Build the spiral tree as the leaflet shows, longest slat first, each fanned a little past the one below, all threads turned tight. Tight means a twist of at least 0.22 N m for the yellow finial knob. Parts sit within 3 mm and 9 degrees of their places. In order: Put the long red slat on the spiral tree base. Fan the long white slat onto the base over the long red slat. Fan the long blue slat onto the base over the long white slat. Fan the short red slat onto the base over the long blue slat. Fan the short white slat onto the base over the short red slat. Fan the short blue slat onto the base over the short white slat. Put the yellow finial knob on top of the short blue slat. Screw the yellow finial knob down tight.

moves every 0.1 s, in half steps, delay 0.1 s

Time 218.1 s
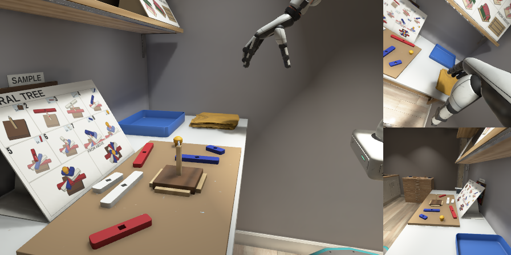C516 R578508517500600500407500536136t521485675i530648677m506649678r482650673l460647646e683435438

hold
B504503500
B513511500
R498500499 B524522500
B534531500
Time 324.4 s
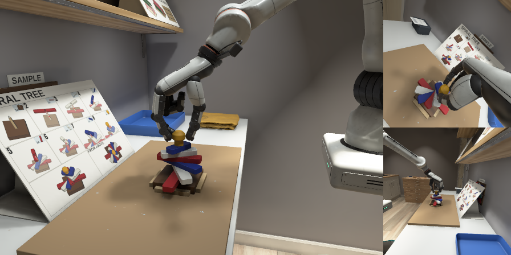C516 R493547403500600500400500493029t529538677i529594678m500584677r486559587l469557579e617437429

Rt484502500i512491500m514508500
Rt491506500i506491500m509502500
Rt500512499i498491499m504495499
Rt506518498i494490498m500490498
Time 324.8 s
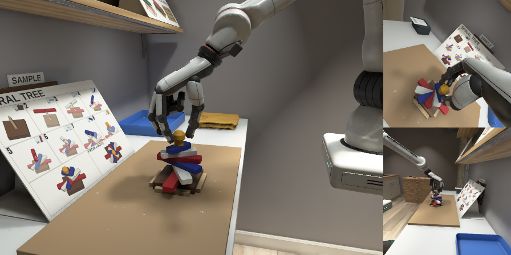C516 R493547403500600500400500493029t511540677i544585679m515594677r486559587l469557579e617437429

Rt511515498i494492498m498488497
hold
Rt511514497i494493498m497490497
Rt510514496i493493497m496490497
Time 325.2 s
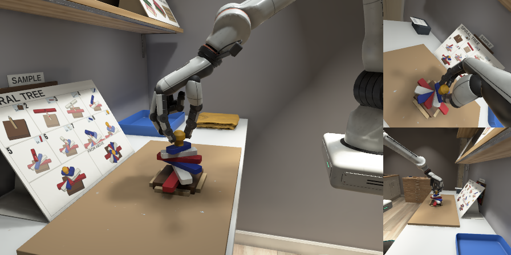C516 R493547403500600500400500493020t514544677i542583679m515589677r486559587l469557579e617437429

Rt511515496i492494497m494490497
Rt511516495i491494496m494489497
Rt511517495i491493497m495489497
Rt510518495i492492497m496489497
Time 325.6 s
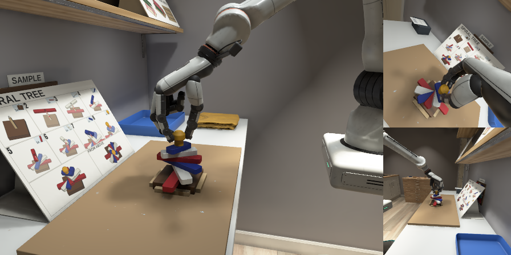C516 R493547403500600500400500493023t520543678i536588679m510586677r486559587l469557579e617437429

Rt508518495i494491497m497489497
Rt504501499i497500499m496499500
Rt502498500i499502500m496502501
Rt502496500i501503500m495504501
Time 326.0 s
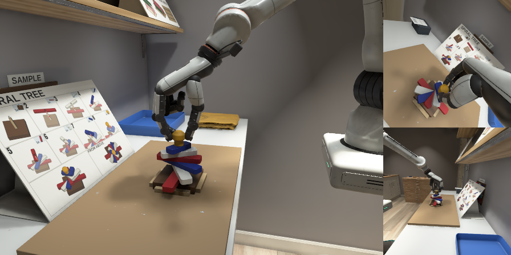C516 R493547403500600500400500493022t529542677i527592679m504579676r486559587l469557579e617437429

Rt500496500i503502500m498505501
Rt493497499i508499499m503508500
Rt485499500i513495500m510510500
Rt482502500i513491500m513509500
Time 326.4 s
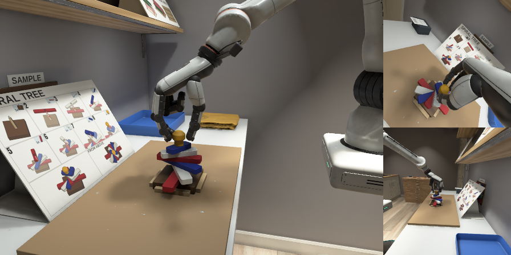C516 R493547403500600500400500493031t528538677i531594679m501586677r486559587l469557579e617437429

Rt488504500i508491500m511505500
Rt497510499i501491499m506497499
Rt505516498i495490498m502491498
Rt507519496i493490497m499489497
